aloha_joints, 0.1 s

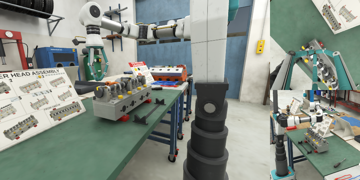R joints 95 14 -83 87 -89 98 -45, 491 80 995, 0 0 -100, 46 -89 0, 5, tips 0 -9 199, 8 5 199, -8 5 199. Torso joints 334. Base. Camera -12 522 1083, 53 -82 -23, -84 -54 -4
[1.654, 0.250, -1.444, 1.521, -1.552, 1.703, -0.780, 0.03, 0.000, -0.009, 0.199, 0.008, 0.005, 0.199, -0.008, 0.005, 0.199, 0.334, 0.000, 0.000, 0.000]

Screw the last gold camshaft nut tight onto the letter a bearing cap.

[1.667, 0.218, -1.434, 1.520, -1.537, 1.714, -0.843, 0.00, 0.000, -0.001, 0.196, -0.003, -0.002, 0.195, 0.003, -0.002, 0.195, 0.334, 0.000, 0.000, 0.000]
